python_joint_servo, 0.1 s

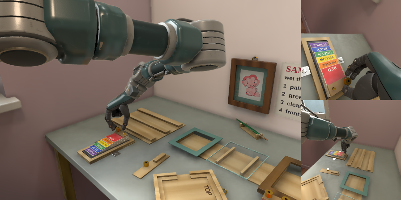R joints 58 71 -82 89 -62 48 108, 484 -298 57, 1 1 -100, 34 94 2, 20, tips 15 29 124, 24 65 126, 7 64 126, -10 40 65, -22 39 59. Torso joints 742. Base. Camera -308 -279 449, 92 -17 -35, -19 -98 -4
arm.servo_j([1.017, 1.235, -1.429, 1.552, -1.075, 0.846, 1.888])
arm.gripper.move(0.020)
arm.move_thumb(0.015, 0.029, 0.124)
arm.move_index(0.024, 0.065, 0.126)
arm.move_middle(0.007, 0.064, 0.126)
arm.move_ring(-0.010, 0.040, 0.065)
arm.move_little(-0.022, 0.039, 0.059)
torso.move(0.742)
base.move(0.000, 0.000, 0.000)

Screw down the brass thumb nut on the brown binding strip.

arm.servo_j([1.056, 1.154, -1.431, 1.435, -1.033, 1.061, 1.630])
arm.gripper.move(0.021)
arm.move_ring(-0.010, 0.040, 0.066)
arm.move_little(-0.021, 0.039, 0.060)
torso.move(0.743)
